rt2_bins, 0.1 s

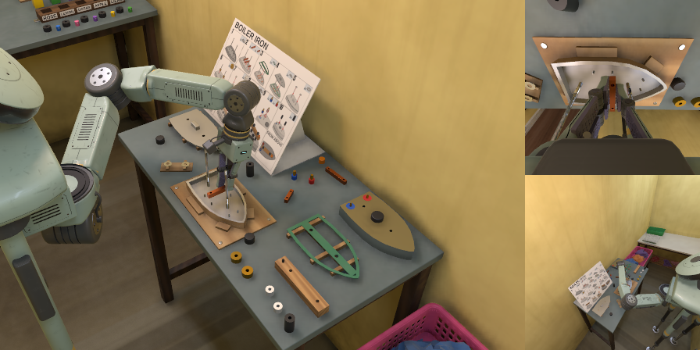R 612 -18 70, -21 0 -98, 1 -100 0, 9. Base. Camera 110 -929 1023, 41 62 -67, 83 -55 0

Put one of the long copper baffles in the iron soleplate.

0 128 128 122 128 128 126 241 128 128 128
